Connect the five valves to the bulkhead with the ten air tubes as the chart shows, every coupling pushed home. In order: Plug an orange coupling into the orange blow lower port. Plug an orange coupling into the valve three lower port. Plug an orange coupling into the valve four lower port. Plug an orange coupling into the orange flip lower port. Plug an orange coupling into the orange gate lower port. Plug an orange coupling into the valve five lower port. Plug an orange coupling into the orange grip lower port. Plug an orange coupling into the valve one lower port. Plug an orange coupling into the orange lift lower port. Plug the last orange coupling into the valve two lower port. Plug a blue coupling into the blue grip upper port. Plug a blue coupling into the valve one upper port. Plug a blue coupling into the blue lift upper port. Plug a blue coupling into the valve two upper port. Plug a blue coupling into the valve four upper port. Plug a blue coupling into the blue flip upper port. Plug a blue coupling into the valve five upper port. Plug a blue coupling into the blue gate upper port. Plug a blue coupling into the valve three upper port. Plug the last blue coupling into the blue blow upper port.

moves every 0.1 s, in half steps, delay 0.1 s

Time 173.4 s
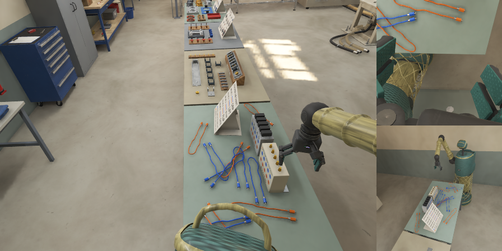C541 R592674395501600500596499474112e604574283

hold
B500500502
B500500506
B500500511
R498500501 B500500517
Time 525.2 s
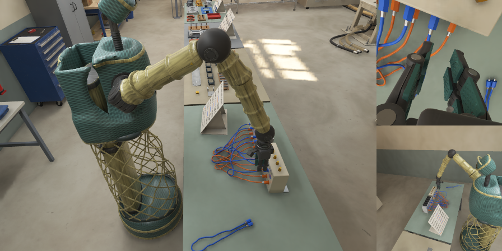C541 R579734444508600500511499401028e512574442

R459464398500482500500e433482403
R458478388500482502500e435496399
R456488386500484502500e437504403
R456490386498484500500e433506407
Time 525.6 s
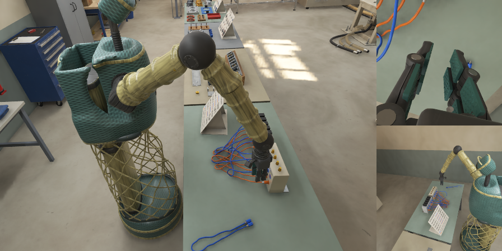C541 R570728420507600501524500403028e497572420

R456490386498484500500e430510412
R454490388500484500500
R457492400500486502500
R462494416498490502500
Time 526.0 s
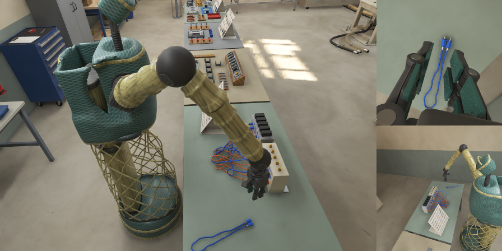C541 R560726396507600503535500406028e481575401

R475496443498494500500
R486496467498496500500
R491496488
hold
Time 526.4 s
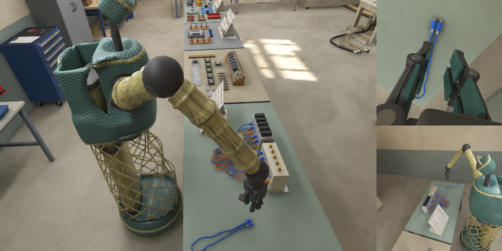C541 R556726387507600502538499408028e476576396

hold
hold
hold
hold
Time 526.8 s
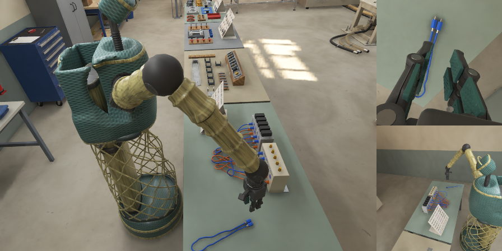C541 R556726387507600502538499408028e476576396

R500502498
hold
hold
hold
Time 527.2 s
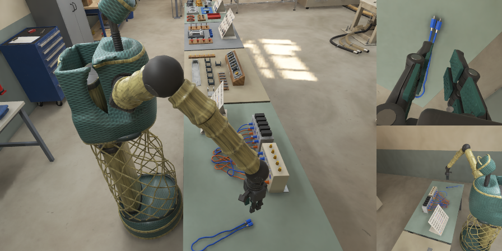C541 R556726387507600502538499408028e476576396

hold
hold
R498514504502500496488
R498534508504498490500
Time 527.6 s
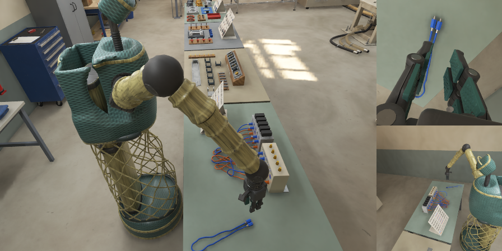C541 R556727387508600502538499408022e476577395

R497560512507496482500
R497580514511496475500
R497594516513496471500
R495600518514494469500
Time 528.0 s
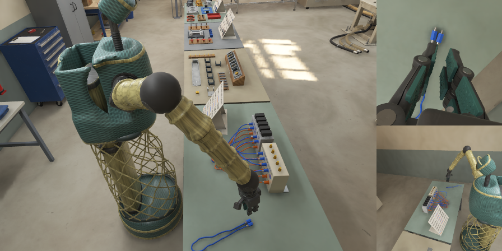C541 R556744390524597510541499409016e473590384

R495598520513494471500
R495594518511496473500
R495586512509498480500
R496574508505498488500
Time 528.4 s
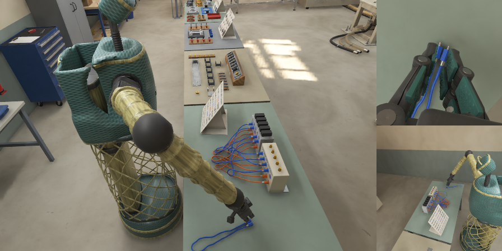C541 R555764393540590519544500410016e466613370

R498554504
R500536504
R500518506
R498508506
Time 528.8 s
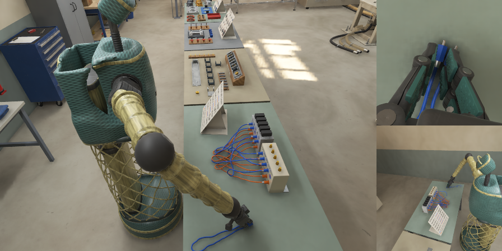C541 R555773392542588520545499411016e467620369

hold
hold
hold
hold
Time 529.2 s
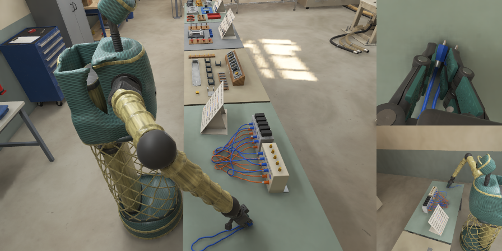C541 R555773393542589519545498411017e468620370

hold
hold
hold
R502510496502502500530
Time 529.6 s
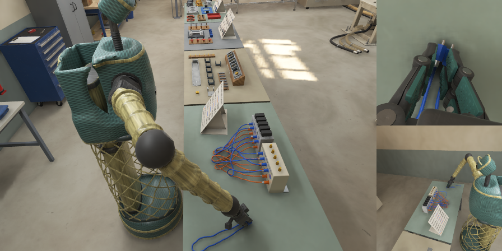C541 R555773393542588520545498411016e467621369

R502512496
R502512498502500500500
hold
hold
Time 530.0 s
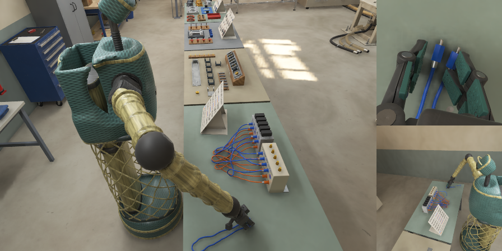C541 R556774393543588520545499410044e466623368

hold
hold
hold
hold
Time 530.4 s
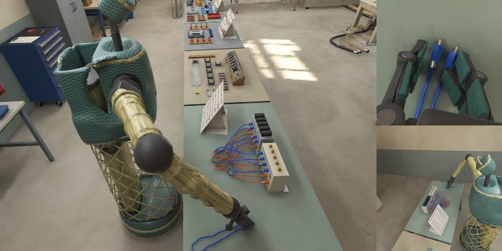C541 R556774393543588520545499411044e466624368

hold
R496506498496500510494
R494506496489500521500
R496508498484500533500e606446573
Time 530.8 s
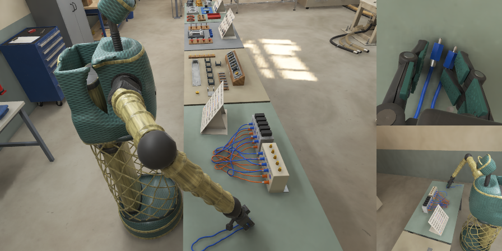C541 R556774392537591517545499411040e474619373

R494510500480500541500e612456584
R492508498480500541500e602472581
R492506498484500531500e575488562
R496504498489500519500e546498538
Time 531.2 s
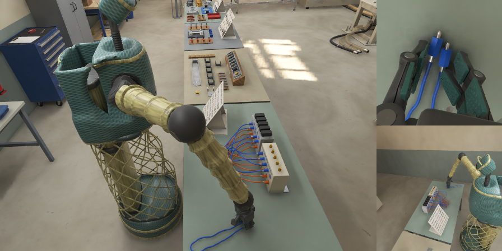C541 R555776392511599504545499411040e494612389

R498502496496500510500
hold
hold
hold
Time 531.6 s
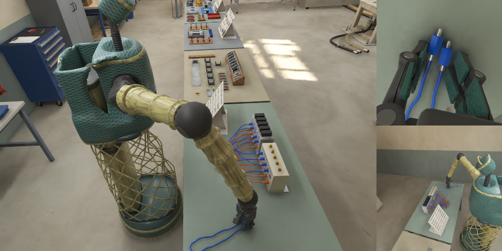C541 R555776391507600503545499411041e496612390

hold
hold
R500496504
hold
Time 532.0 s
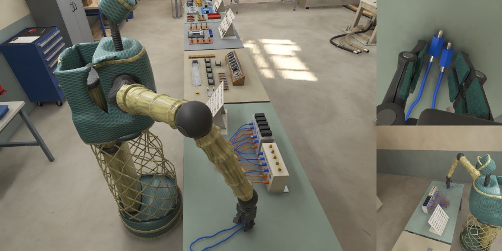C541 R555776392507600502545499411042e496612390

hold
hold
hold
R490498498
R482498493
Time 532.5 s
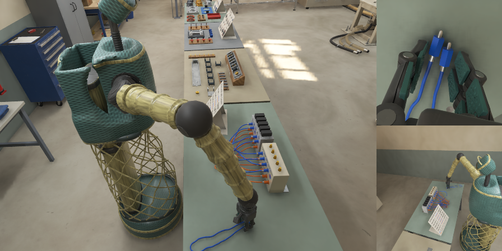C541 R555776392507600502545499411042e496611390

hold
R496500500
hold
hold
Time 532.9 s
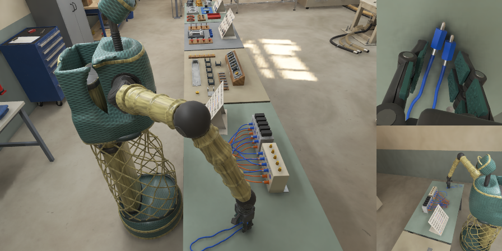C541 R553776391507600503545499411042e495611390

R498498502500500500472
hold
hold
hold
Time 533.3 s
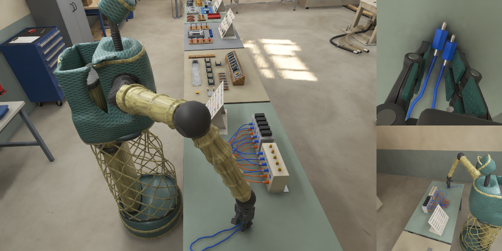C541 R552776391507600503545499411026e495611390

hold
hold
hold
hold
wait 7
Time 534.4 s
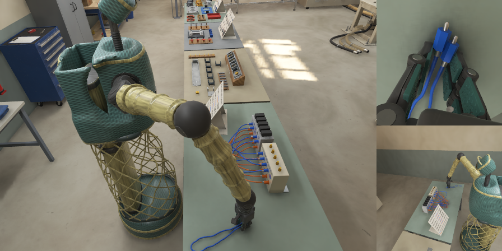C541 R552776391507600503545499411026e495611390

hold
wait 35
R500500500
R500502500
R500504502
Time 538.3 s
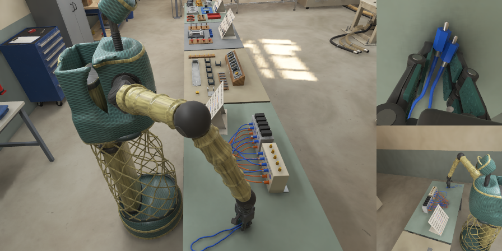C541 R553776391507600503545499411026e495611390

R498504502
hold
R498506502
hold
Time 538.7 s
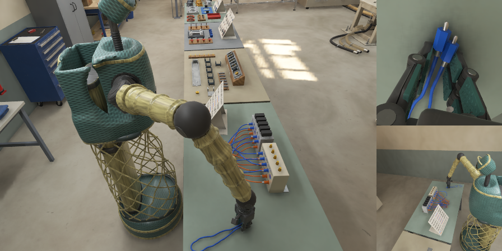C541 R553776391506600502545499411026e495611390

hold
R498500502500500498514
R500490502
R500470502
R500448502500500500490
